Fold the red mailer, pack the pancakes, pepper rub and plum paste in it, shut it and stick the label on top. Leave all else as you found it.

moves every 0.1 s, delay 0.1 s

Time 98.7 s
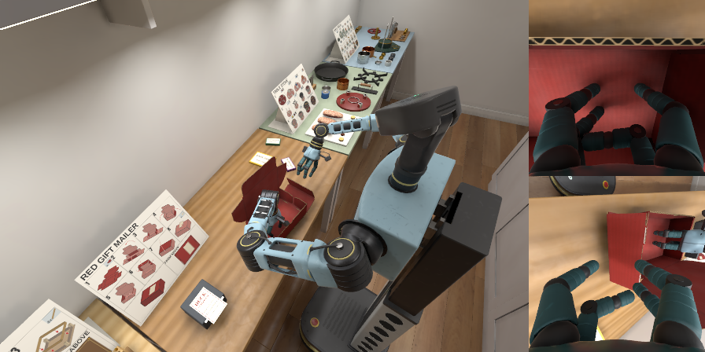C547 R533732471462580454449441438046t518469631i519531631m481531631r481515613e622665474 L492758414501600501435501424044t520530632i519470633m481473632r481473585e480675343

R496538497483501514500e489530490
R496538496483501515500e484534487
R495537494484500514500
R490527489489500510500
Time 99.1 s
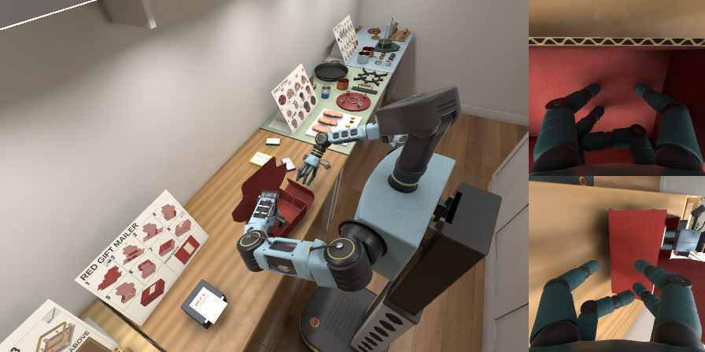C547 R531745470449562440460421453046t518469631i519531631m481531631r481515613e616676469 L492758414501600501435501424044t520530632i519470633m481473632r481473585e481675343

R485517483494501505500
R480508477498501502500
R479503476500500500500
R481493478505500496500i500499499
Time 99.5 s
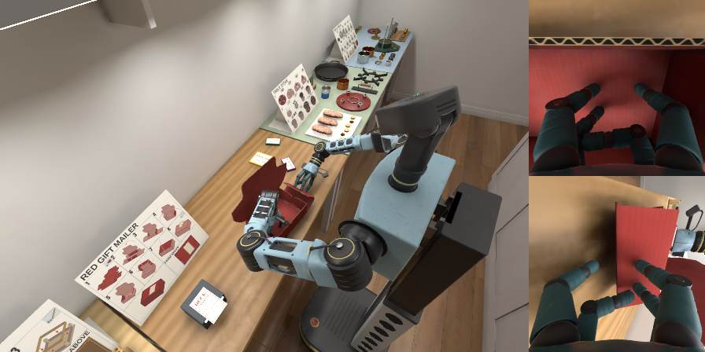C547 R527751464445553435466415460047t518469631i519532631m481531631r481515613e612681467 L492758414501600501435501424044t520530632i519470633m481474632r481473585e481675343

R484484482509500492500
R485481482513500488500r500500499
R485482482515500487500r500502498e498474515
R485484483517500486500r500502497
